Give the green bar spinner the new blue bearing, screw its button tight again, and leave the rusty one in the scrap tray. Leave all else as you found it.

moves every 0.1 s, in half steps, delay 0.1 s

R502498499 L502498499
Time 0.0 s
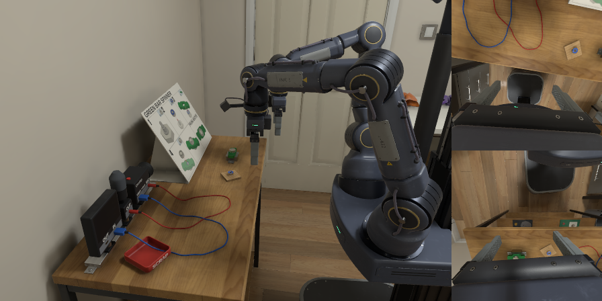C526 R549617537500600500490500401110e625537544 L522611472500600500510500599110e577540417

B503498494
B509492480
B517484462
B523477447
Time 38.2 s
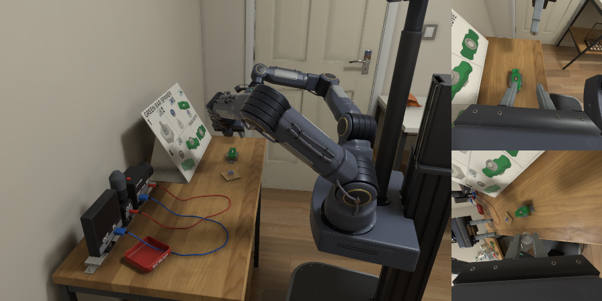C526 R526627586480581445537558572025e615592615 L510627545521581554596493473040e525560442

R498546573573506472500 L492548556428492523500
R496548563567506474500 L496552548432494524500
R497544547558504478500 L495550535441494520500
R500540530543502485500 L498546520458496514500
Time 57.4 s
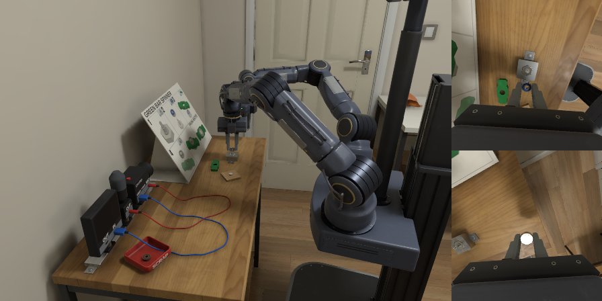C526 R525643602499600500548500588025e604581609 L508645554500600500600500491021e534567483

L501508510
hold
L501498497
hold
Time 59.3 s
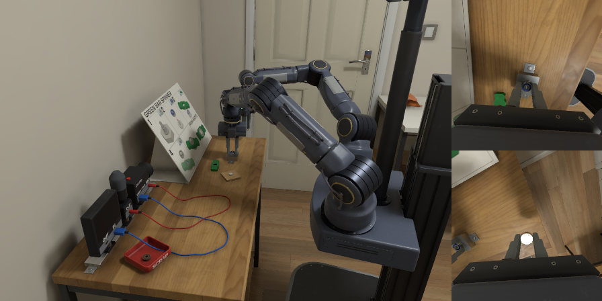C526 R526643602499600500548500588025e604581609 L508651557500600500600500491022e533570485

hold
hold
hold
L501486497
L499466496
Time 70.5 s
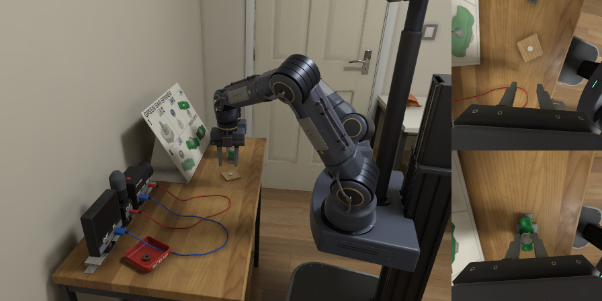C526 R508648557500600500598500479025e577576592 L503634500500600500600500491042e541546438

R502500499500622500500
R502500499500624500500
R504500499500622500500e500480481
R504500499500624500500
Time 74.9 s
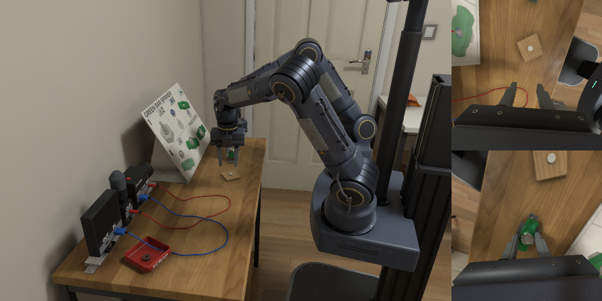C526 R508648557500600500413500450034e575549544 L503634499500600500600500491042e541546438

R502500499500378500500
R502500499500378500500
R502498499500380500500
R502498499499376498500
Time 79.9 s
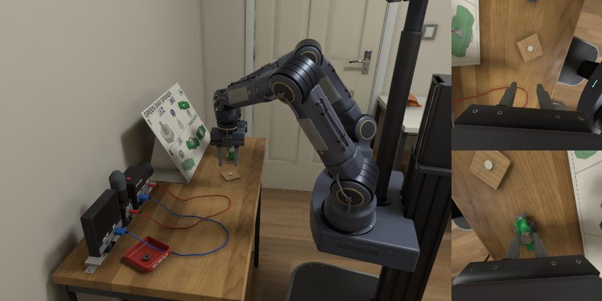C526 R508648557500600500416500554025e573550535 L503635500500600500600500491042e541546438

R502500499500622500500
R502500499500620500500
R502500499500622500500
R502500499500614500510e480532443
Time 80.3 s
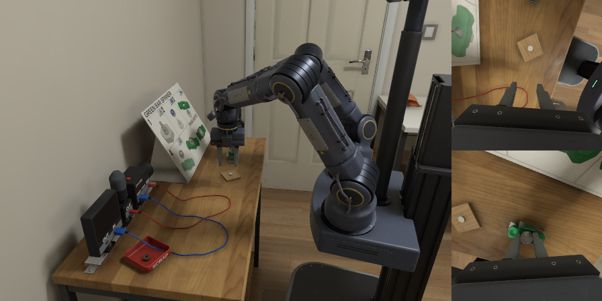C526 R508648557500600500498500600025e569554522 L503634499500600500600500491042e541546438

R502500499500576500509
hold
hold
hold
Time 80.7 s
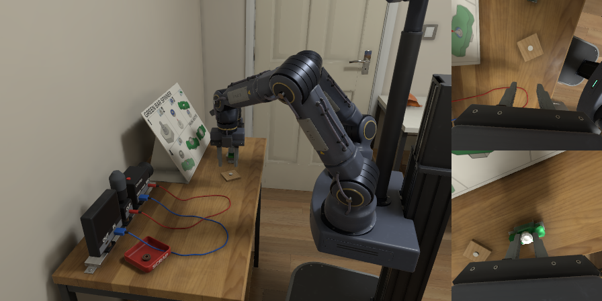C526 R508648557500600500542500591033e568557517 L503635499500600500600500491042e541546438

hold
hold
hold
R502498499500452500500
R502498499500404500500
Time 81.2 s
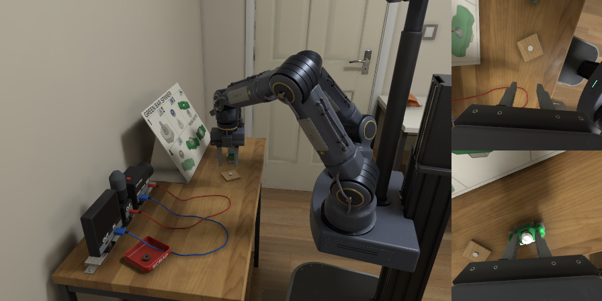C526 R508648557500600500531500595034e568556518 L503635499500600500600500491042e541546438

R503498501500378500500e508482540
R503498501500376500500
R502498499500376500500
R503498501500378500500
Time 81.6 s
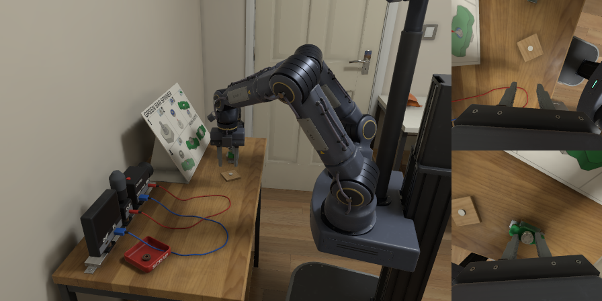C526 R508648557500600500457500590034e570553524 L503634499500600500600500491042e541546438

R503498501500376500500
R502498499500378500500
R500498500500378500500
R500500500500376500500
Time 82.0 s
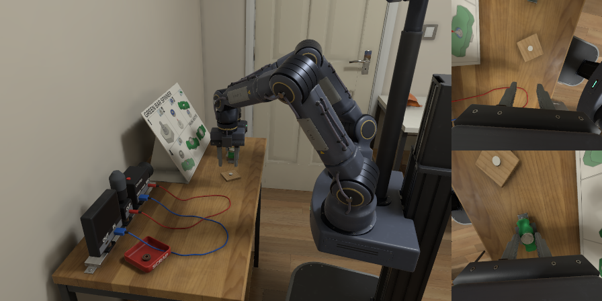C526 R508648557500600500403500524034e572550533 L503635499500600500600500491042e541546438

R502500499500378500500
R502498499500380500500
R502498499500380500500
R503498501500378500500
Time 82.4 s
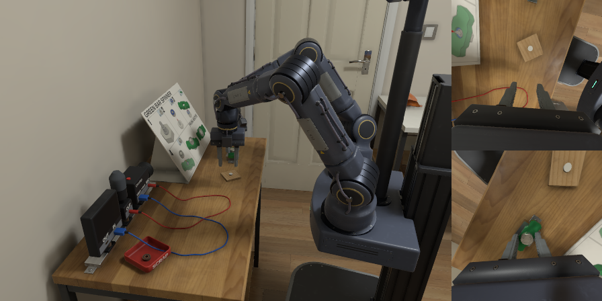C526 R508648557500600500419500442034e574549543 L503635499500600500600500491042e541546438

R503500501500376500500
R502498499500376500500
R502498499500376500500
R502498499500378500500
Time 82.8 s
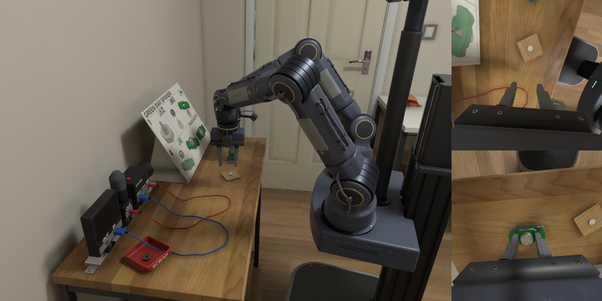C526 R508648557500600500504500400034e576549553 L503634499500600500600500491042e541546438

R502500499500378500500
R502498499500378500500e501508527
R502498499500378500500
R502498499500378500500
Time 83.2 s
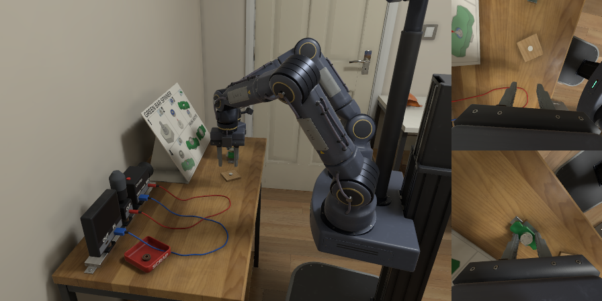C526 R508648557500600500572500430034e577551559 L503634500500600500600500491042e541546438

R502500499500376500500
R502500499500378500500
R502498499500376500500
R502498499501378502500
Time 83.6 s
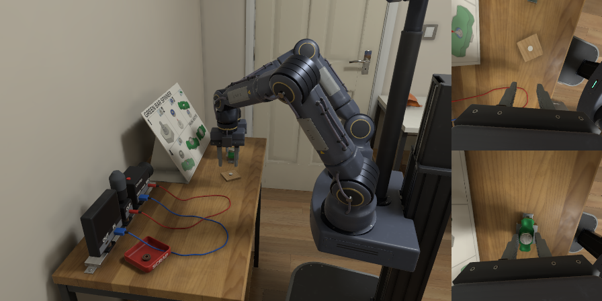C526 R508648557500600500598500521034e577554567 L503635500500600500600500491042e541546438

R502498499501376502500
R502500499500378500500
R502500499500378500500
R502498499500386500483
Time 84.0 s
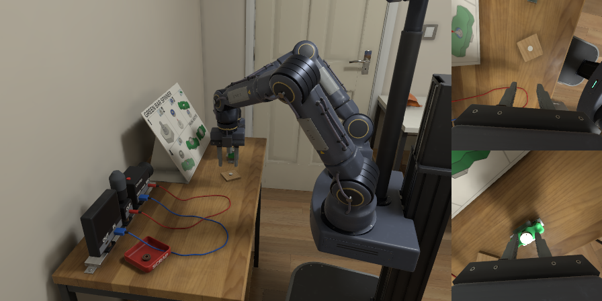C526 R508648557500600500556500583034e578556571 L503634500500600500600500491042e541546438

R502498499500424500500
R500500500500472500500
R502500499
hold
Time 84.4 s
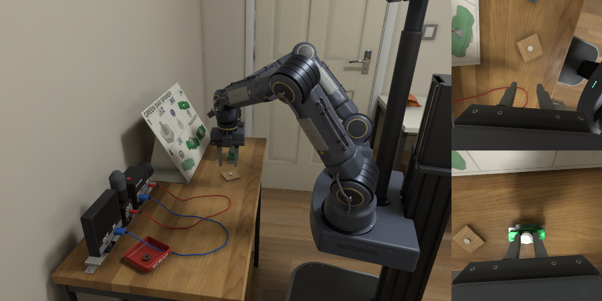C526 R508648557500600500514500599025e578558575 L503634500500600500600500491042e541546438

hold
R502500499500500500490
R502500499500508500500
R502500499500550500500
R502500499500596500500
R502500499500620500500
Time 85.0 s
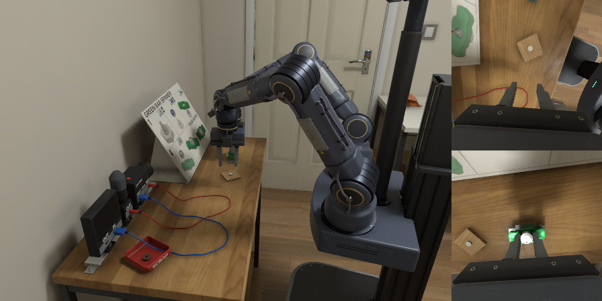C526 R508648557500600500536500593025e578557573 L503635500500600500600500491042e541546438

R502500499500626500500
R502500499500626500500
R503500501500628500500
R503500501500626500500
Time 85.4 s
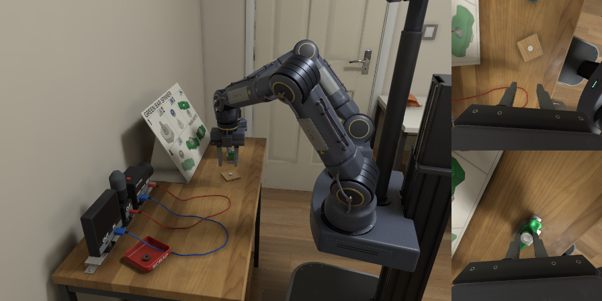C526 R508648557500600500595501531025e578554567 L503635499500600500600500491042e541546438

R503500501502628499500
R503500501501626497500e492488458
R504500501499624498500
R504500501500628500500
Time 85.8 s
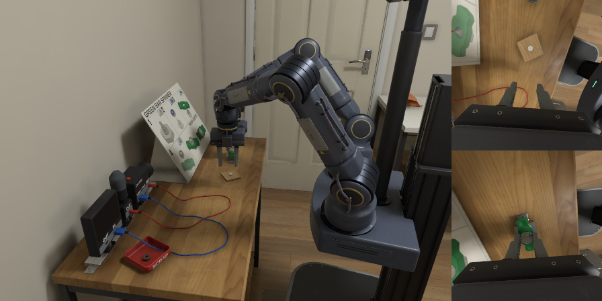C526 R508648557500600500589500455025e577552562 L503635499500600500600500491042e541546438

R504500501500628500500
R504500501499626498500
R504500501499624498500
R504500499499626498500
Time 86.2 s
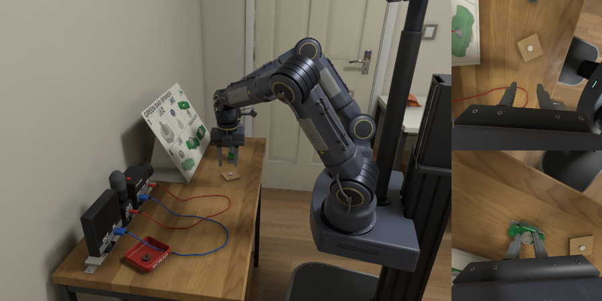C526 R508648557499600500509500400025e576549553 L503635499500600500600500491042e541546438

R504500499499628498500
R504500499499624498500
R504500499499624498500
R504500499500626500500
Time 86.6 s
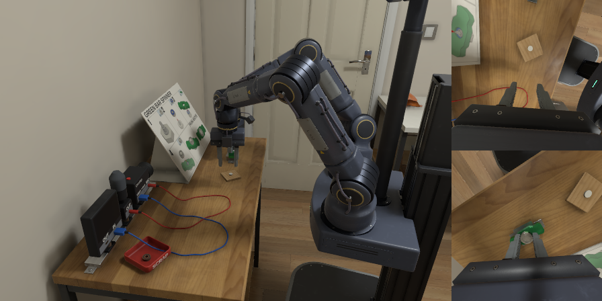C526 R508648557500600500428500431025e574549545 L503635500500600500600500491042e541546438

R504500499500628500500
R503500497500626500500e486508448
R503500497499626498500
R503500497500626500500
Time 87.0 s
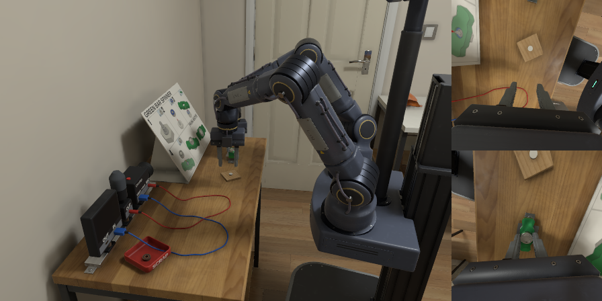C526 R508648557500600500400500502025e573549538 L503635500500600500600500491042e541546438

R501500497500624500500
R502500499500624500500
R502500499500624500500
R501500497500602500500
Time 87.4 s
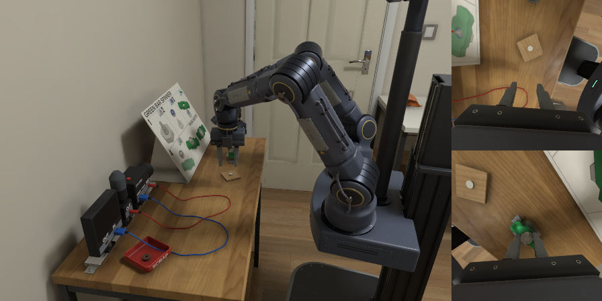C526 R508648557500600500449500586025e570552525 L503634500500600500600500491042e541546438

R502500499500582500500
R502500499500572500500
R502500499500570500500
R502500499500570500500
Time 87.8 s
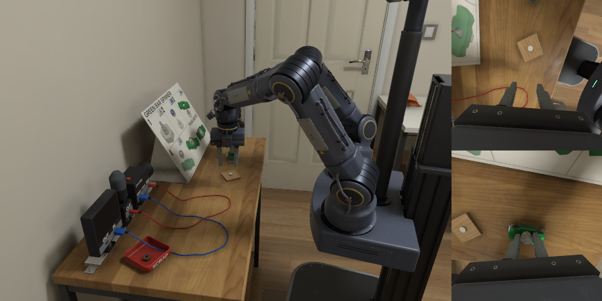C526 R508648557500600500499500600026e569554521 L503635499500600500600500491042e541546438

R502500499500566500500e486522465
R502500499500542500500
hold
hold
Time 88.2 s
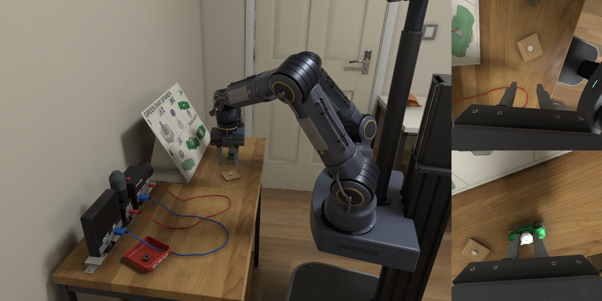C526 R508648557500600500540500592025e567558515 L503634499500600500600500491042e541546438

R502500499500502500500
hold
hold
R502500499500502500515
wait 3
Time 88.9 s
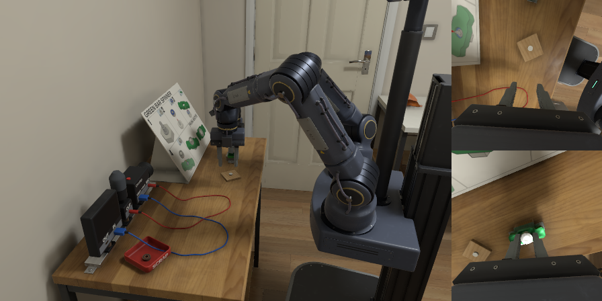C526 R508649557500600500541500591035e566558515 L503635499500600500600500491042e541546438

hold
hold
R503496501
R503482501
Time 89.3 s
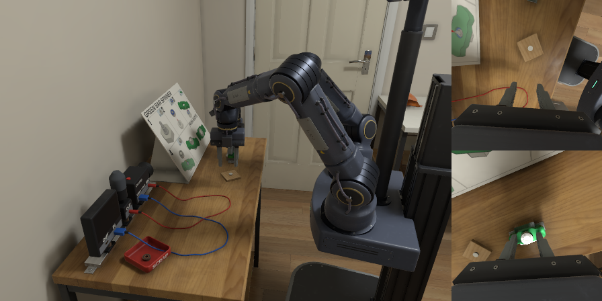C526 R508649557500600500541500591040e566558515 L503635499500600500600500491042e541546438

R504466501500500500520e507498491
R510442499500498500500e519488489
R516428497500492500500e530476494
R528428495500482500500
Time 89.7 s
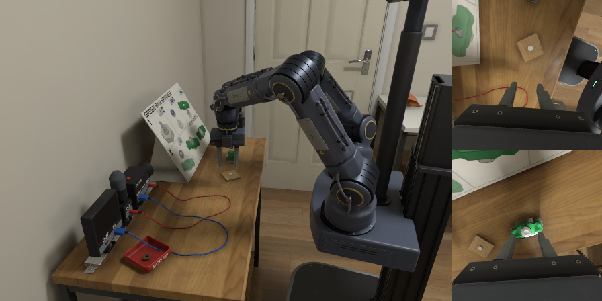C526 R510638557500600500540500592060e571555513 L503634499500600500600500491042e541546438

R540438494500474500500
R546450492500472500500
R544456493500474500500
R532468495500482500500
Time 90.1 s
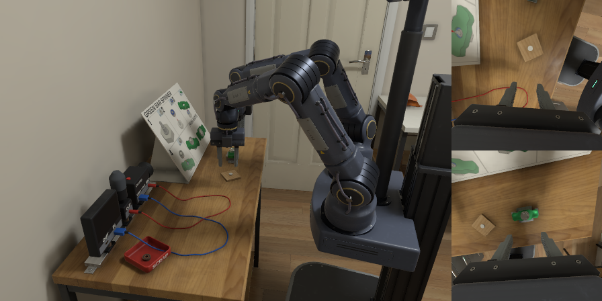C526 R518627555500600500522500598060e582547514 L503634499500600500600500491042e541546438

R520480497500488500500
R512490498
hold
hold
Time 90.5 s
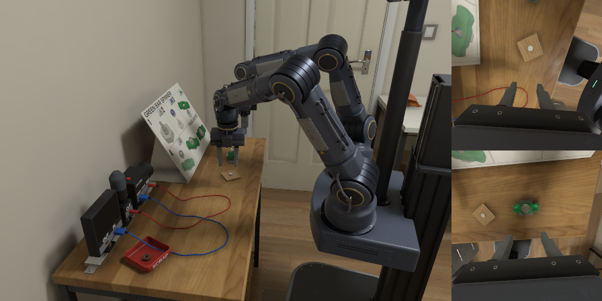C526 R521625555500600500516500599060e585544514 L503635499500600500600500491042e541546438

hold
hold
hold
hold
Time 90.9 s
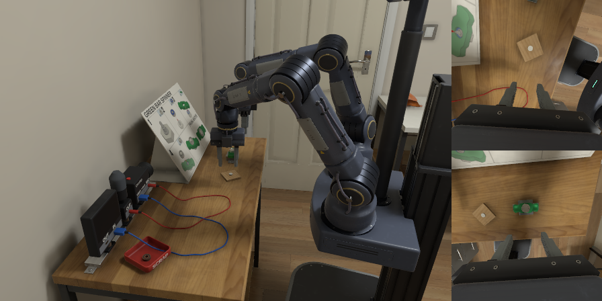C526 R521625555500600500516500599060e585545514 L503635499500600500600500491042e541546438

hold
hold
hold
hold
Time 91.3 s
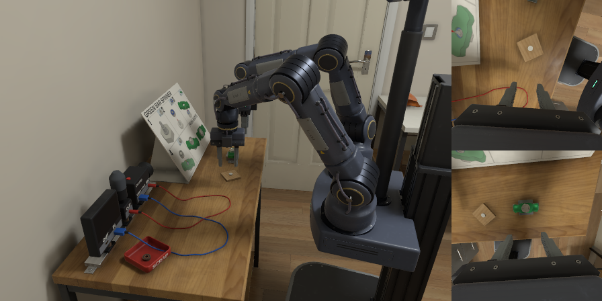C526 R521625555500600500516500599060e585545514 L503635499500600500600500491042e541546438

done
